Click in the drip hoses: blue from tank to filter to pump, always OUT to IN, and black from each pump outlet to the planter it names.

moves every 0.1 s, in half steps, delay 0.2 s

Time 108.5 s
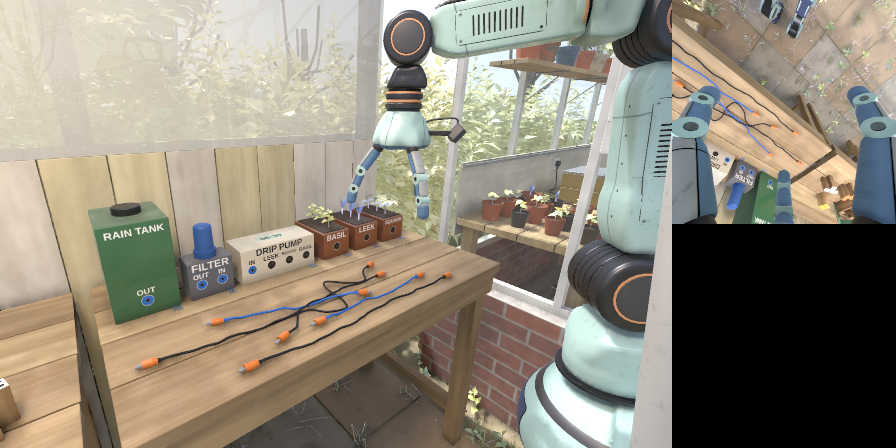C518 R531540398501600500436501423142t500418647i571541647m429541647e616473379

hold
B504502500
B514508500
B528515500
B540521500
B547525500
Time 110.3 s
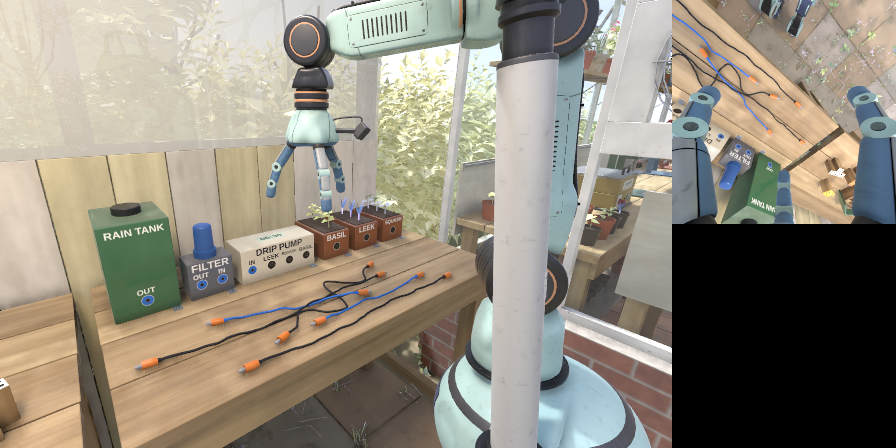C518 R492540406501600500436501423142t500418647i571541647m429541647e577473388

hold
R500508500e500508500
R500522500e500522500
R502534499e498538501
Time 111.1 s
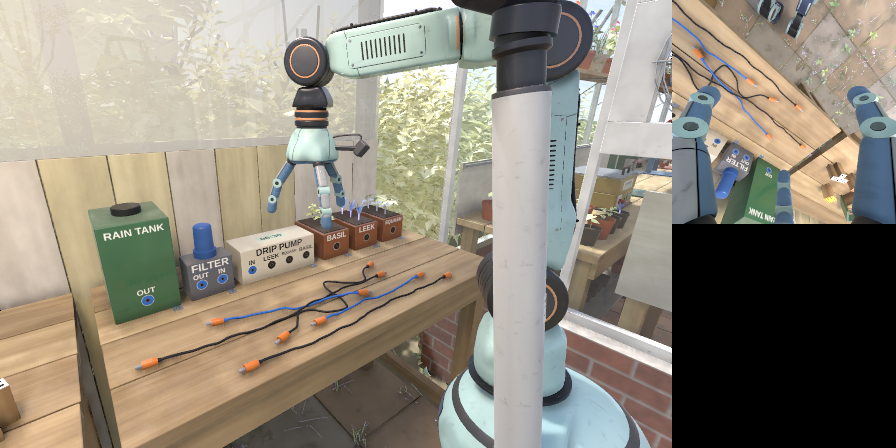C518 R493549405501600500436501423142t500418647i571541647m429541647e577480388

R498536501e500538500
R500536500e500538500
R500536500e501538502
R498536501e500538503
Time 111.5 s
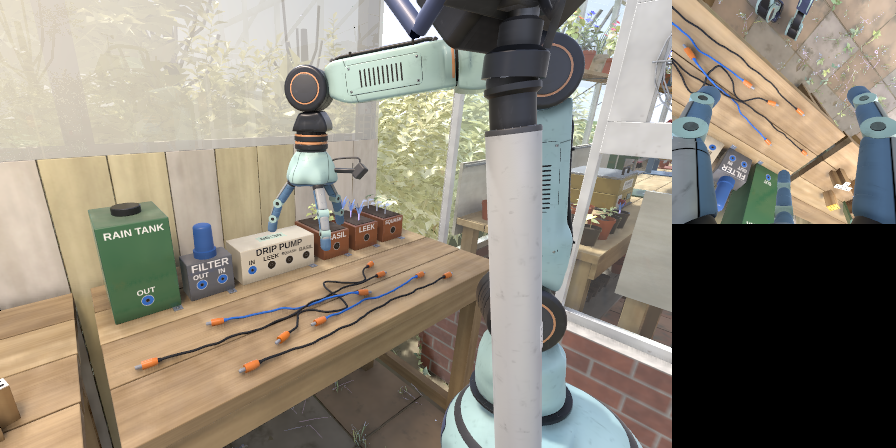C518 R492558406501600500436501423142t500418647i571541647m429541647e577489388

R498540501e500538503
R500542500e500540503
R500542500e500540503
R500540500e501540504
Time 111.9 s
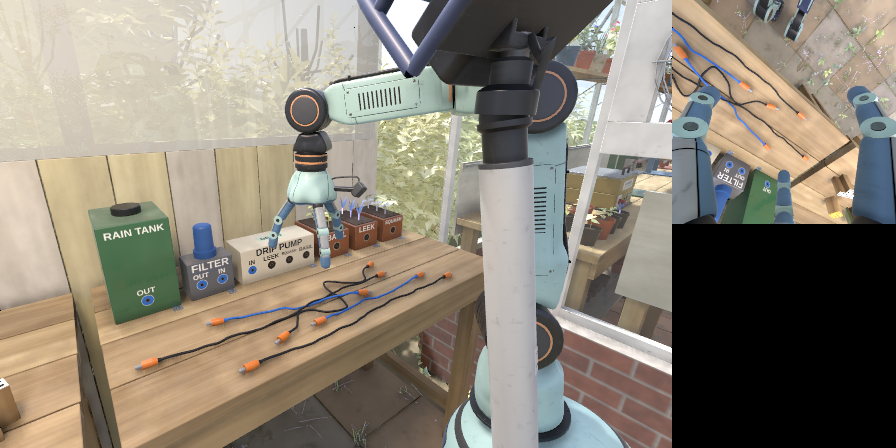C518 R492567406501600500436501423142t500418647i571541647m429541647e577497389

R500536500e501542504
R500526500e504540505
R500512500e503524503
hold
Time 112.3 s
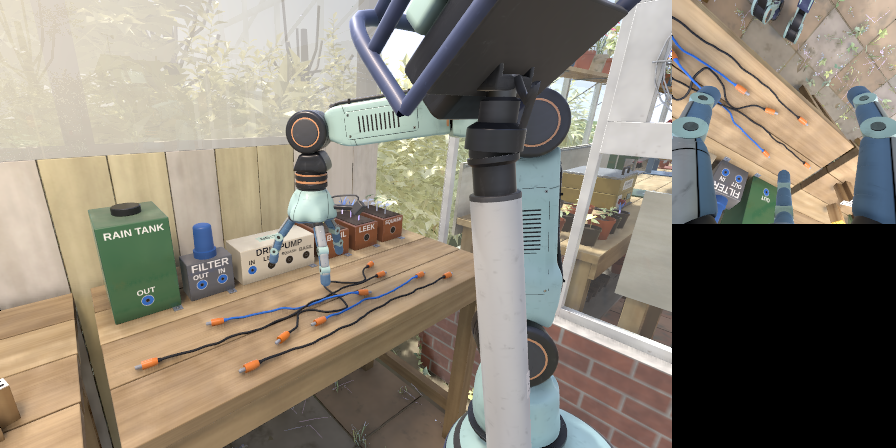C518 R492575406501600500436501423142t500418647i571541647m429541647e577506389

hold
hold
hold
Rt500502500i497498500m503498500
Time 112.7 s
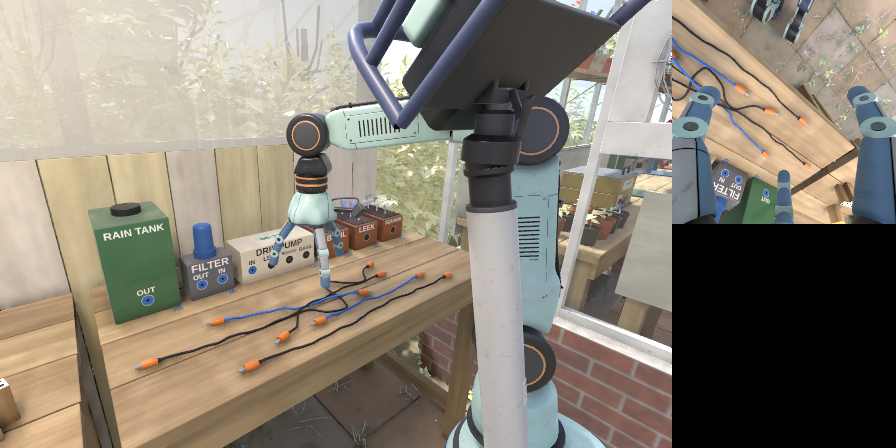C518 R492576406501600500436501423142t500418647i571541647m429541647e578509390

Rt500505500i492496501m508496501
Rt500523506i475486506m525486506
Rt500525506i475486505m525486505
Rt500522503i475486502m525486502
Rt500512500i476486500m524486500
Rt500509499i479488499m521488499
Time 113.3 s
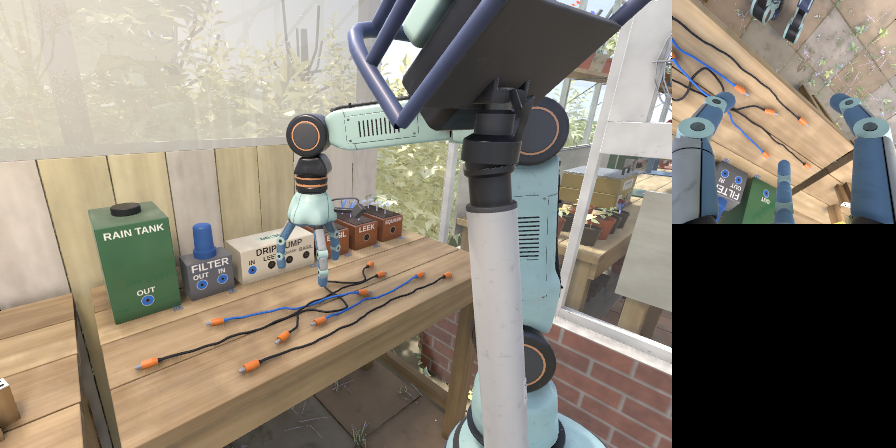C518 R492576406501600500436501423105t500437652i551530652m449530652e577509390

Rt500509497i482489498m518489498
Rt500512496i482489497m518489497
Rt500511496i483490496m517490496
Ri486492496m514492496
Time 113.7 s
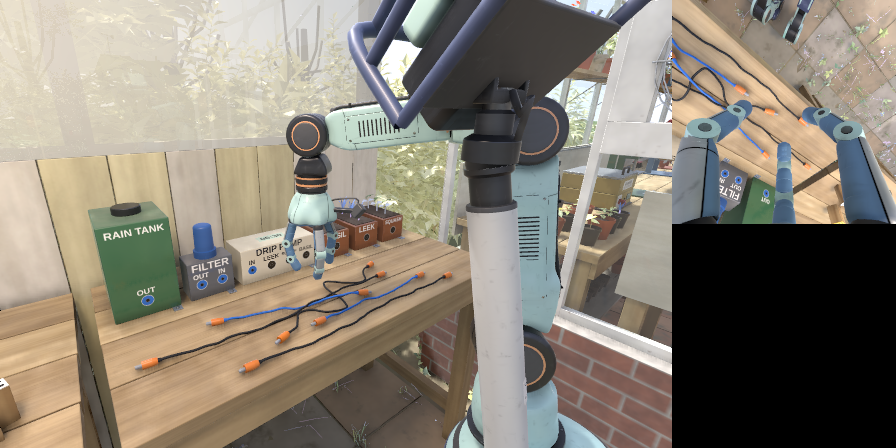C518 R492576406501600500436501423054t500453651i525515651m475515651e577509390

hold
R497502503500502500500i496498499m504498499
R479512513498512504500
R456522523497524508500
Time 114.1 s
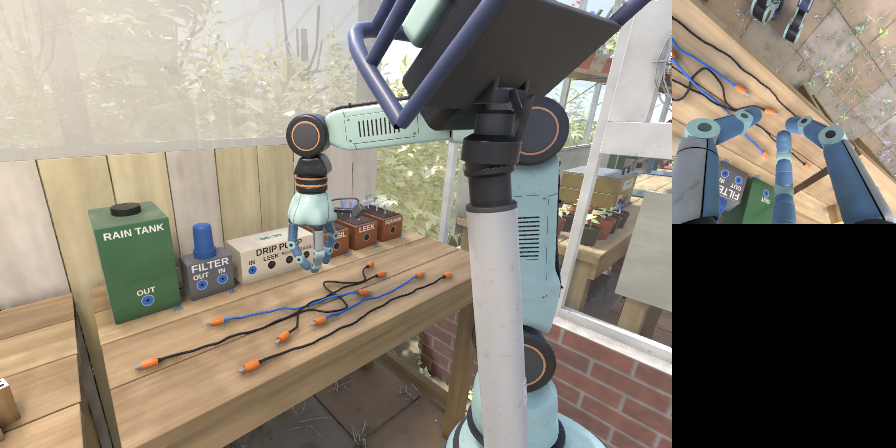C518 R492576406501600500436501423021t500464647i508505647m492505647e577509390

R438532533494540511500
R427538541491554514500
R427538541488560516500
R433534535485562516500
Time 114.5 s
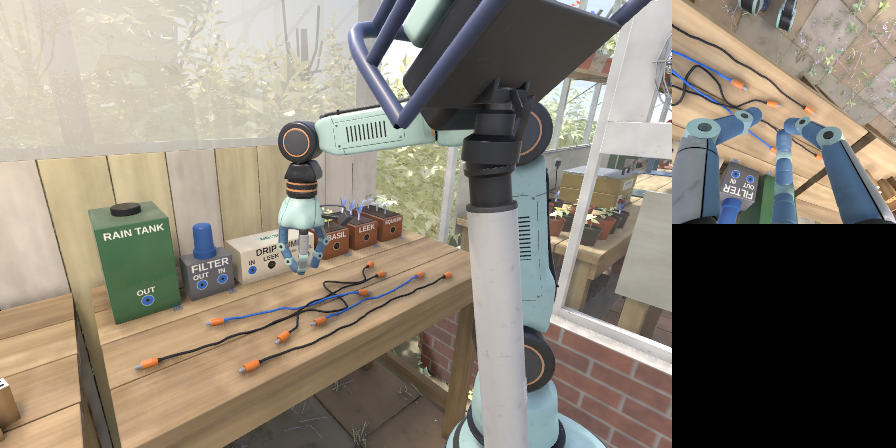C518 R484580410496600497423495436019t500464647i507504647m493504647e571510391

R437532534483564515500
R441530533482562513500
R443530532481560514500
R443530532478560514500
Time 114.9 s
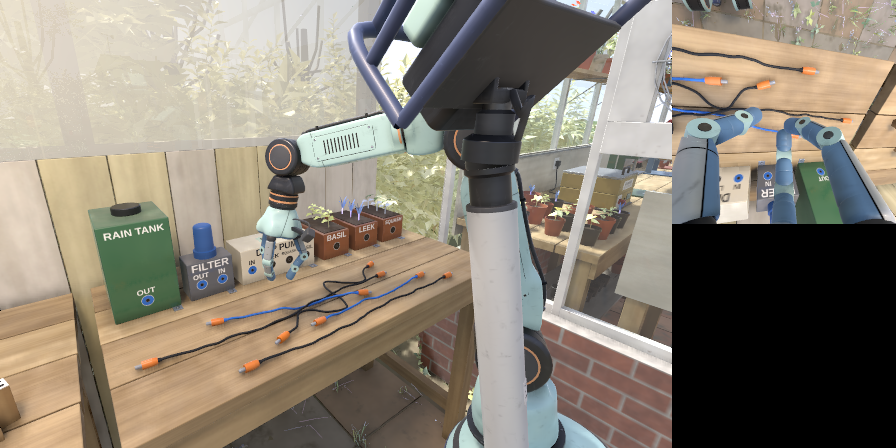C518 R468588418483598491404482479019t500464647i507504647m493504647e560513394

R443530532475558511500
R444530530474556510500
R443530532472558511500
R440532534470558511500
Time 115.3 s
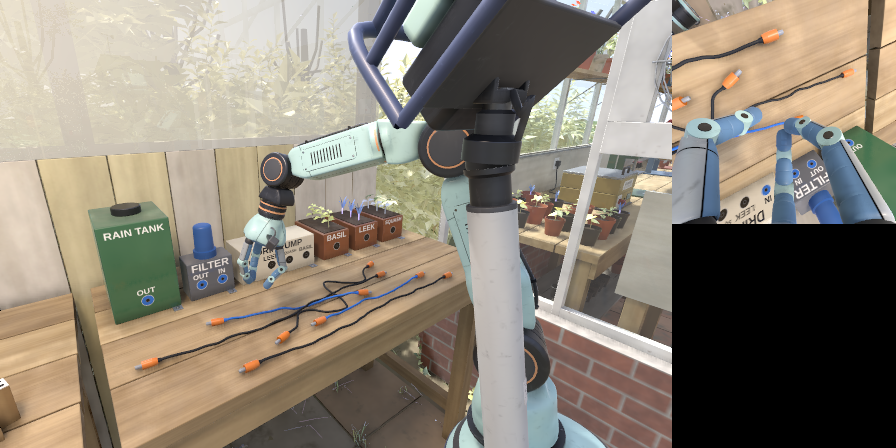C518 R453596426469594485409475532019t500464647i507504647m493504647e550517400

R437536534467556508500
R433542535466554506500
R431554537466552506500
R437562534468546507500
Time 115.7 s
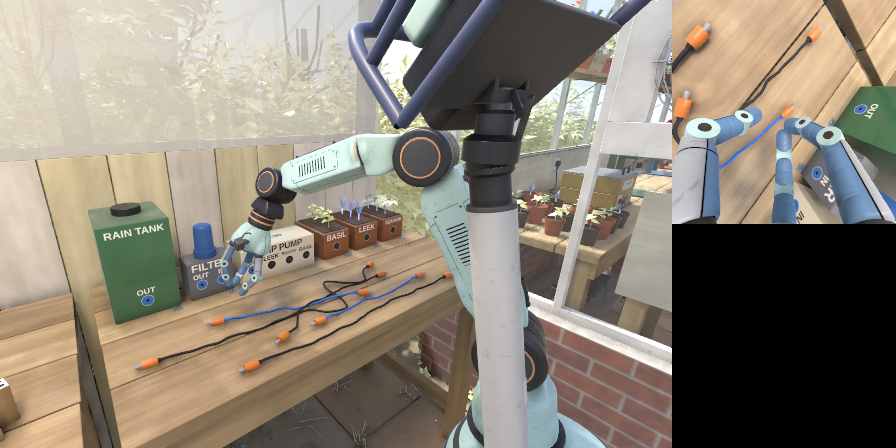C518 R442602432458589481429481568019t500464647i507504647m493504647e542522405

R459564523478530506500
R484558509490514504500
R496542501
R499524498
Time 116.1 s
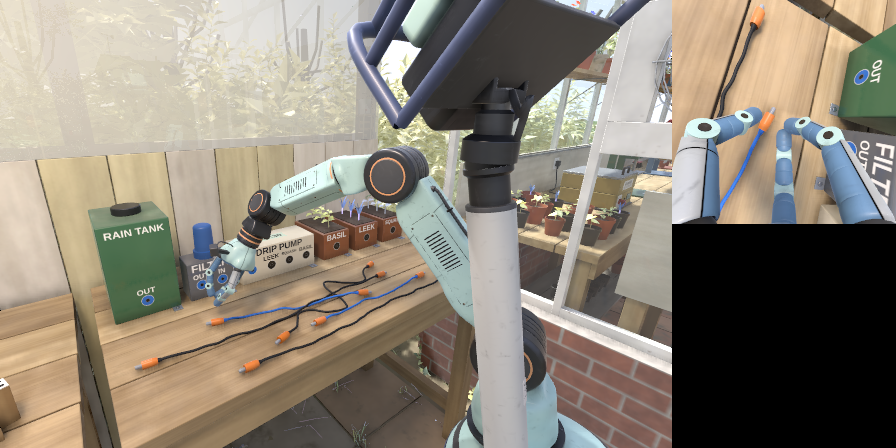C518 R428616439448582477457498590019t500464647i507504647m493504647e531532413

R500512500
hold
hold
hold
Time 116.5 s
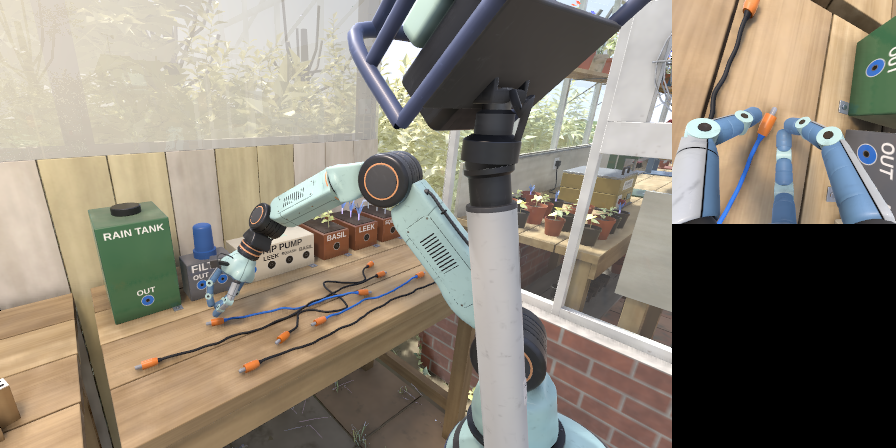C518 R428621439447582477458498591019t500464647i507504647m493504647e530533413

R504510502
R507520505500502500500
R508524506
R507524505500502500500
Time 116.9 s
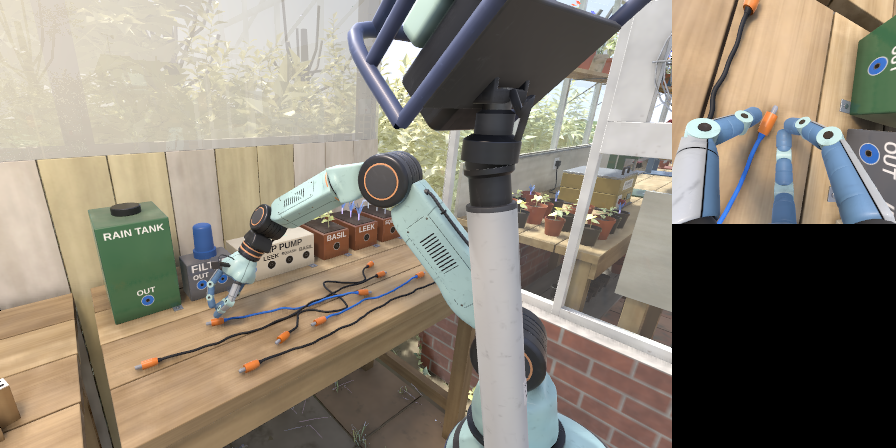C518 R429623439447582477459498591019t500464647i507504647m493504647e530533414

R504526502
R501528502
R500524500
R500516500
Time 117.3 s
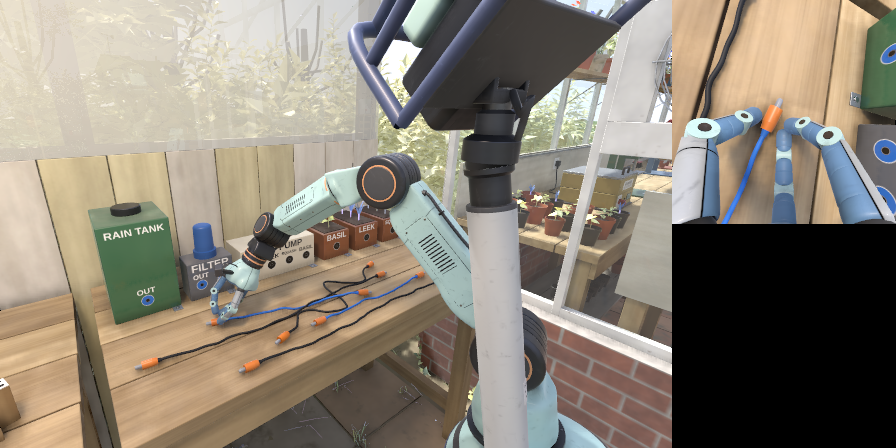C518 R430628440447582478459498591019t500464647i507504647m493504647e529534414

hold
R499506498m498500501
Rt500501499m496500501
Rm494500501
Rt500505500i495498499m502498501
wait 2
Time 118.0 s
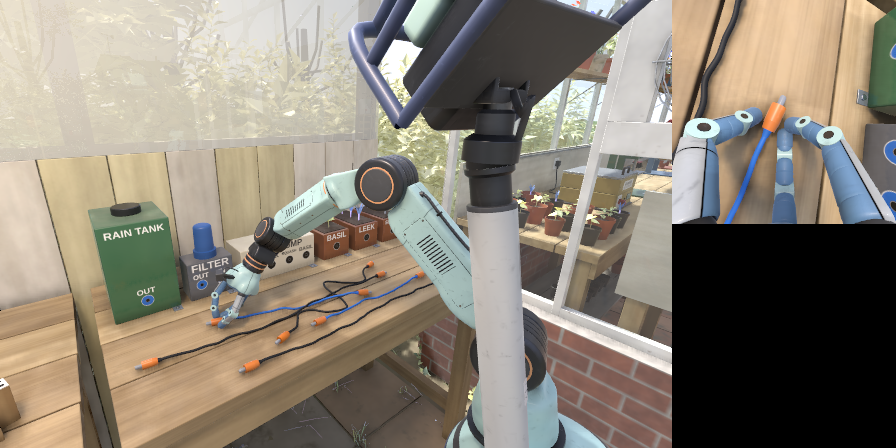C518 R430630440447582478459498591018t500465646i508504647m495504645e528535415

Rt500505500
Rt500505500
Rt500506500
Rt500506500
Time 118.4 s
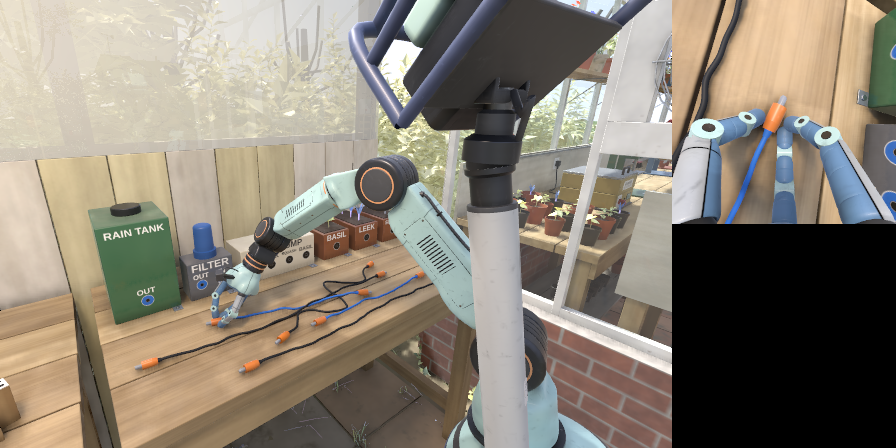C518 R430630440447582478459498591014t500469647i509503649m496503647e528535415

Rt500503500
Rt500515494i478489485m518489487
Rt500528485i464480467m532480469
Rt500537476i456477449m540477451
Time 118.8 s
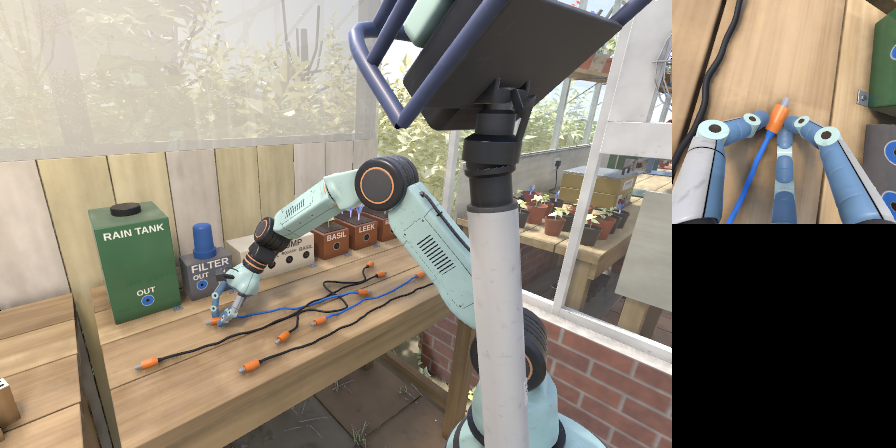C518 R430630440447582478459499591012t500473647i509504649m496503647e528535415

Rt500536477i457478450
Rt500535478i457477450
Rt500534479m538477453
hold
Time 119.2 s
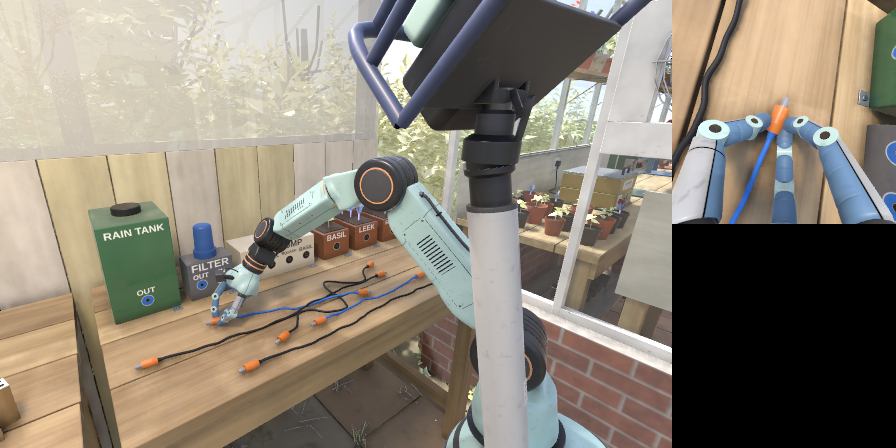C518 R430631440447582478459499591007t500476645i507502647m498502646e528535415

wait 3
R500480500
R497458497
R481444482t500529483i460479459m535479461
R460442463t500524488i465482468m530481470
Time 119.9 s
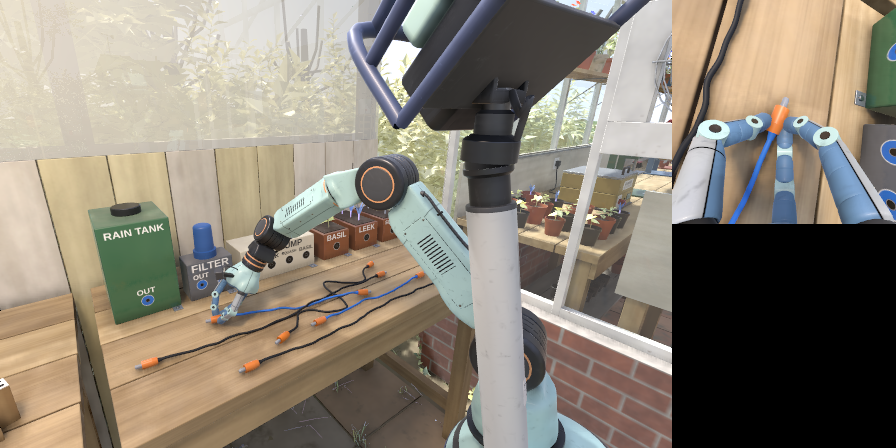C518 R430628440447582478460498591007t500476645i507502647m498502646e529534415

R441456448
R433478436
R426492432
R425498430
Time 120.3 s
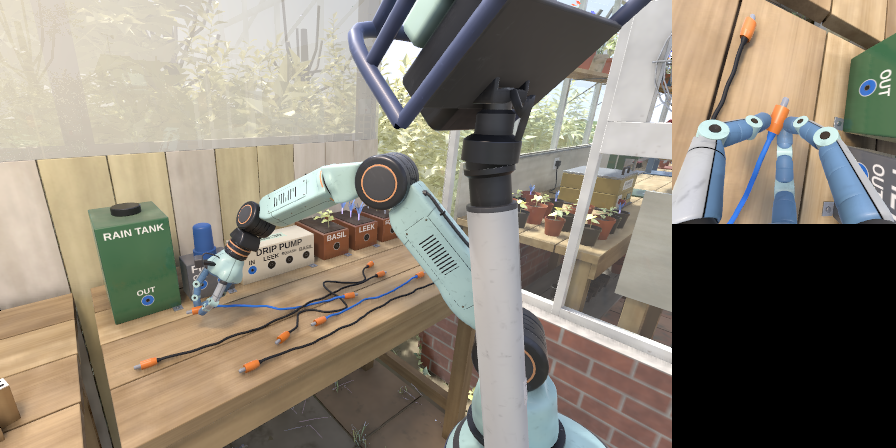C518 R418617429447582478459498591007t500476645i507502648m498502646e526534410

R425498430
R426498432
R426500432
R424500431498502501500
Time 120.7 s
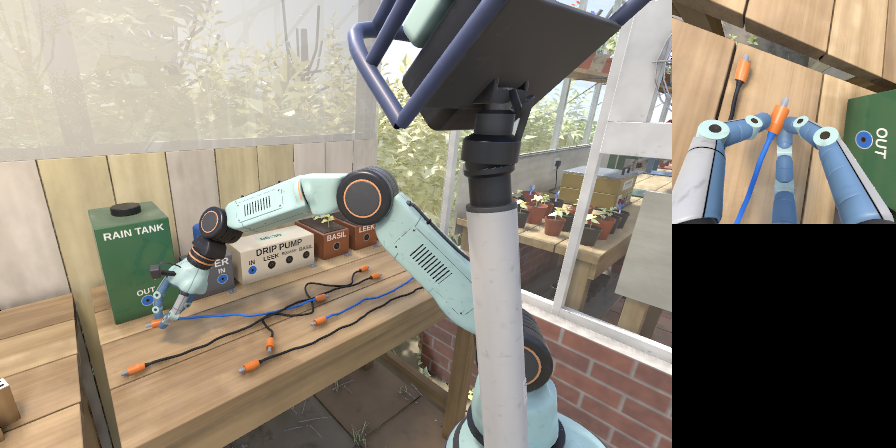C518 R404617416447582478459498591007t500476645i507502648m498502646e519539406

R429498435496518498500t500527486i463481465m532480467
R434498441495534494500t500525488i465482468m531481470
R451496469492544494500
R470496500490552495500t500527486i463481465m532480467
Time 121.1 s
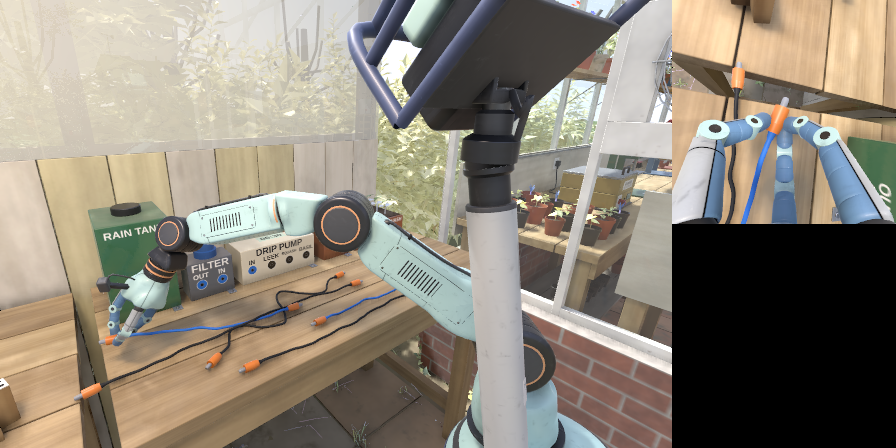C518 R387617400447583483471501596007t500476645i507502648m498502646e505552397

R500494530490558498500t500525487i464482468m531481470
R524496548490562498500t500527486i463481465m532480467
R538494555490564501500t500530483i460479459m535479461
R538498555490564504500t500533480i458478453m538477455
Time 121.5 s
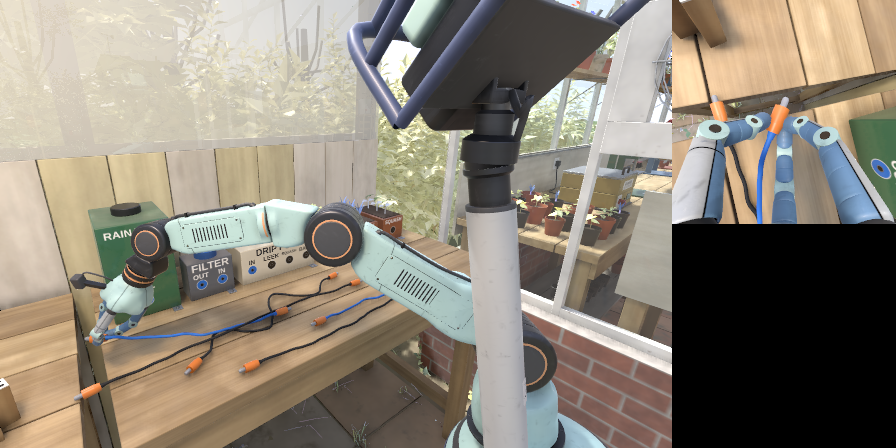C518 R385616405446584500514508599007t500476645i507502648m498502646e505552395

R537500558491562508500t500535478i457477450m539477452
R536502562491560511500
R535508570491560514500t500534479
R528516574491556514500m538477453
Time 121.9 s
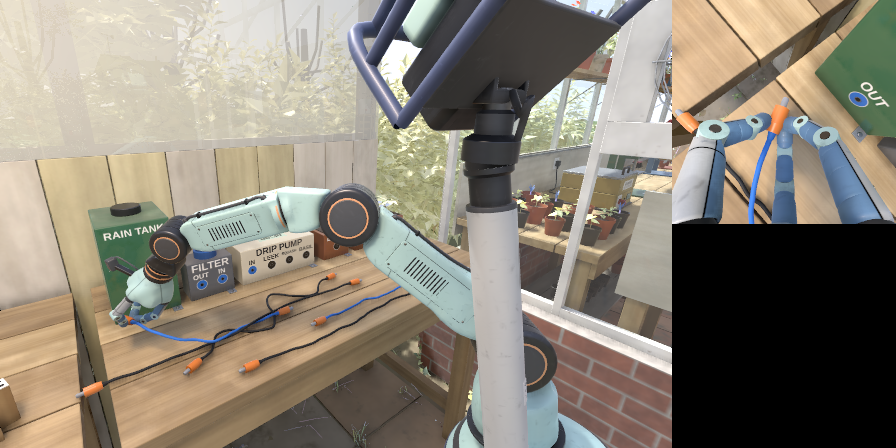C518 R393616418446582520555517581007t500476645i507502648m498502646e512544396

R508524557494538511500
R490530540497520505500
R484526525500508503500t500532481i458478454m537478457
R491516514t500527486i462481464m533480466
